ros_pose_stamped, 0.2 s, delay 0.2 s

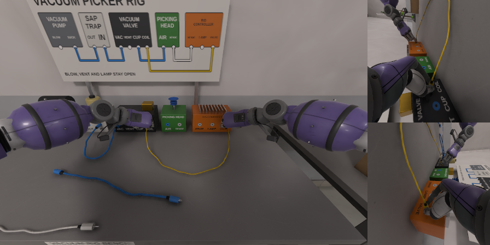R 733 -196 52, 77 -1 -64, 1 100 0, 0, tips 15 36 124, 19 57 125, 7 45 62, -10 43 56. L 731 167 52, 76 0 -65, 0 100 0, 0, tips 16 -36 124, 16 -58 125, 7 -45 62, -10 -43 55. Base. Head 0 31. Camera 213 0 378, 86 0 -51, 0 -100 0
right_pose: {position: {x: 0.7326, y: -0.1958, z: 0.0516}, orientation: {x: 0.006, y: 0.907, z: -0.002, w: 0.422}}
right_gripper: {position: 0.0003}
right_thumb: {thumb_x: 0.0153, thumb_y: 0.0357, thumb_z: 0.1237}
right_index: {index_x: 0.0186, index_y: 0.0575, index_z: 0.1252}
right_middle: {middle_x: 0.0069, middle_y: 0.0446, middle_z: 0.0624}
right_ring: {ring_x: -0.0103, ring_y: 0.0431, ring_z: 0.0555}
left_pose: {position: {x: 0.7309, y: 0.1667, z: 0.0518}, orientation: {x: -0.002, y: 0.908, z: 0.002, w: 0.419}}
left_gripper: {position: 0.0004}
left_thumb: {thumb_x: 0.0156, thumb_y: -0.0358, thumb_z: 0.1238}
left_index: {index_x: 0.0159, index_y: -0.0577, index_z: 0.1249}
left_middle: {middle_x: 0.0066, middle_y: -0.0447, middle_z: 0.0624}
left_ring: {ring_x: -0.0098, ring_y: -0.0428, ring_z: 0.0555}
base: {forward: 0.0000, left: 0.0000, turn_left: 0.000}
head: {pan: 0.001, tilt: 0.541}

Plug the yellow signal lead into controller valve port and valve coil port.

right_pose: {position: {x: 0.7329, y: -0.1963, z: 0.0516}, orientation: {x: 0.007, y: 0.906, z: -0.003, w: 0.423}}
right_gripper: {position: 0.0047}
right_thumb: {thumb_x: 0.0140, thumb_y: 0.0327, thumb_z: 0.1237}
right_index: {index_x: 0.0161, index_y: 0.0600, index_z: 0.1244}
right_middle: {middle_x: 0.0069, middle_y: 0.0447, middle_z: 0.0623}
right_ring: {ring_x: -0.0103, ring_y: 0.0424, ring_z: 0.0562}
left_pose: {position: {x: 0.7318, y: 0.1673, z: 0.0525}, orientation: {x: -0.005, y: 0.907, z: 0.002, w: 0.421}}
left_gripper: {position: 0.0047}
left_thumb: {thumb_x: 0.0159, thumb_y: -0.0327, thumb_z: 0.1240}
left_index: {index_x: 0.0165, index_y: -0.0619, index_z: 0.1252}
left_middle: {middle_x: 0.0065, middle_y: -0.0448, middle_z: 0.0624}
left_ring: {ring_x: -0.0098, ring_y: -0.0422, ring_z: 0.0561}
base: {forward: 0.0004, left: 0.0000, turn_left: 0.000}
